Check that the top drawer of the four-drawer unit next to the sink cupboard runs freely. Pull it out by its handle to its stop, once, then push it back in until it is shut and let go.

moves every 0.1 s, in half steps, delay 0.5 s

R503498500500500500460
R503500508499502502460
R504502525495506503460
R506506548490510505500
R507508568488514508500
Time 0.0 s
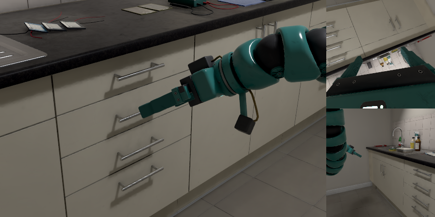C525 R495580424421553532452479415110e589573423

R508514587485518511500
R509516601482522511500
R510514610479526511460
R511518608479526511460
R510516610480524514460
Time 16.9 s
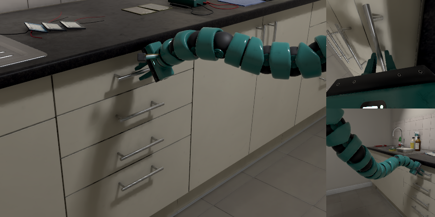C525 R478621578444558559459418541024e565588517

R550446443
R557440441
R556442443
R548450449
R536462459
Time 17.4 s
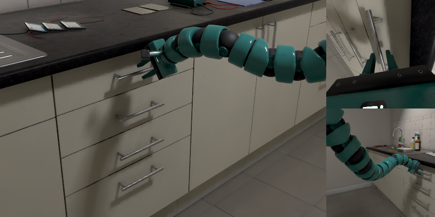C525 R483615572443558558460418541040e569589508

R525474471
R513486485
hold
hold
hold
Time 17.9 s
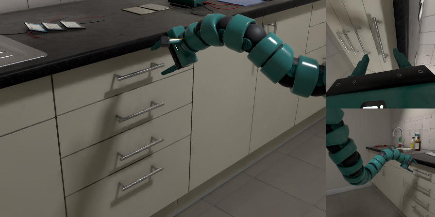C525 R496602558442557558460418541070e576588493

hold
hold
hold
R503498500
hold
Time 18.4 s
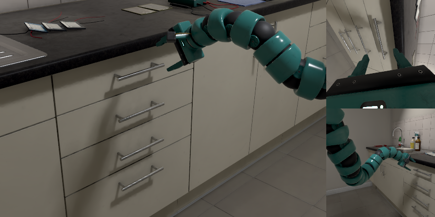C525 R498599556443557559460418541070e576588491

R503498500
hold
hold
hold
hold
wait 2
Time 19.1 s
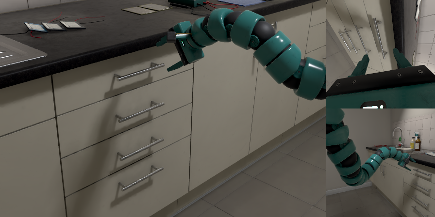C525 R498600556443557559460418541070e577588491

hold
hold
hold
hold
hold
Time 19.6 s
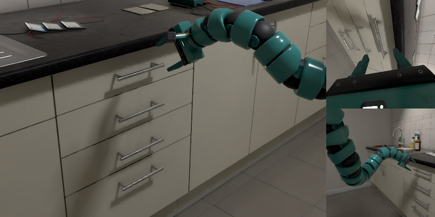C525 R498600556443557559460418541070e577588491

hold
hold
hold
hold
hold
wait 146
done
